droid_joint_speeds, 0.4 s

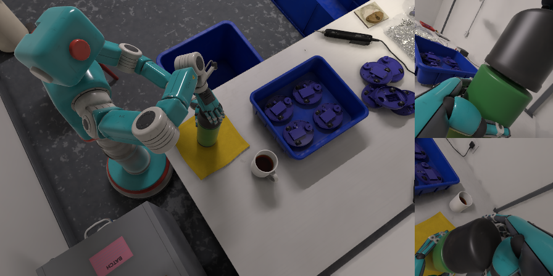R joints -27 132 40 112 92 -100 131, 329 -260 252, 2 -1 -100, 8 -100 1, 59, tips -19 3 74, 23 70 81, 8 73 81, -8 73 78, -18 69 67. L joints 54 -10 -74 65 92 -6 39, 317 -258 153, -36 -93 -7, -93 36 1, 63, tips 10 4 82, 12 -74 80, 1 -72 82, -9 -72 80, -19 -69 67. Torso joints 303. Camera 133 -542 1021, 17 26 -95, 84 -54 0

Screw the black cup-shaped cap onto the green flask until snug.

[0.10, -0.08, 0.00, 0.10, -0.10, 0.04, -0.22, 0.28, -0.016, -0.020, 0.007, 0.005, 0.016, 0.003, 0.004, 0.009, 0.001, 0.001, 0.004, -0.001, 0.000, 0.000, 0.000, 0.00, 0.00, 0.00, 0.00, 0.00, 0.00, 0.00, 0.17, -0.006, 0.025, 0.020, 0.001, -0.023, 0.005, 0.001, -0.014, 0.003, -0.003, -0.005, 0.000, 0.001, -0.004, -0.002, 0.000]
